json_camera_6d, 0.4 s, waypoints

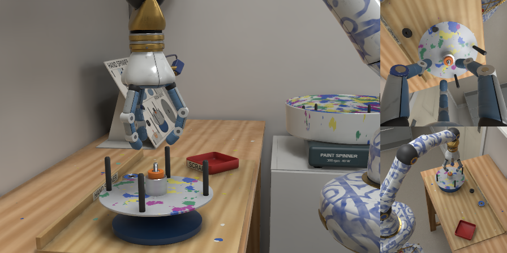R -70 18 815, 2 98 20, 46 17 -87, 54, tips 0 -35 147, 30 17 146, -31 18 147. Camera 351, -2 -98 -20
{"arm": {"position": [-0.070, 0.018, 0.815], "rotation": [0.885, -0.106, 0.453, 0.465, 0.166, -0.870], "gripper": 0.054, "thumb": [0.000, -0.035, 0.147], "index": [0.030, 0.017, 0.146], "middle": [-0.031, 0.018, 0.147]}}

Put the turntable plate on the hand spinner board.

{"arm": {"position": [-0.061, 0.038, 0.806], "rotation": [0.885, -0.109, 0.452, 0.464, 0.161, -0.871], "gripper": 0.054, "thumb": [0.000, -0.035, 0.146], "index": [0.030, 0.017, 0.146], "middle": [-0.031, 0.017, 0.146]}}
